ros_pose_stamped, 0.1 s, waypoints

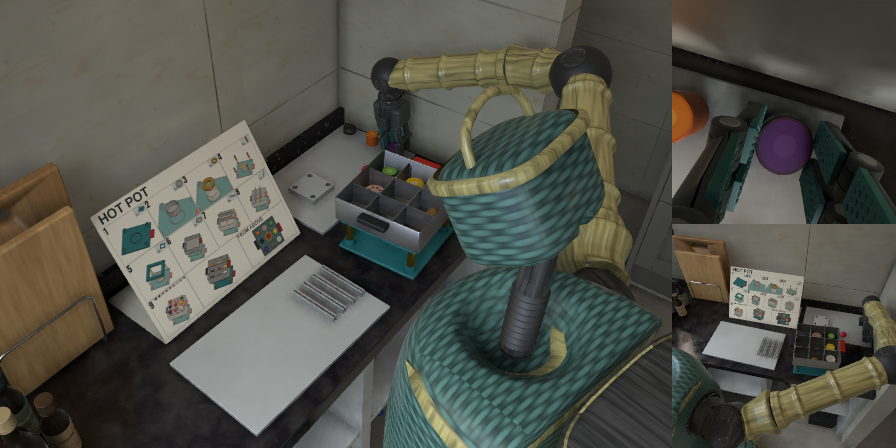R 845 -565 46, 4 -20 -98, -98 -21 0, 38. Base. Camera -230 523 1121, 58 -47 -67, -64 -77 -1
pose: {position: {x: 0.8448, y: -0.5649, z: 0.0461}, orientation: {x: 0.773, y: -0.626, z: 0.080, w: 0.066}}
gripper: {position: 0.0376}
base: {forward: 0.0000, left: 0.0000, turn_left: 0.000}

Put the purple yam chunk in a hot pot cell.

pose: {position: {x: 0.8419, y: -0.5580, z: 0.0748}, orientation: {x: 0.773, y: -0.626, z: 0.078, w: 0.066}}
gripper: {position: 0.0282}
base: {forward: 0.0000, left: 0.0001, turn_left: 0.000}
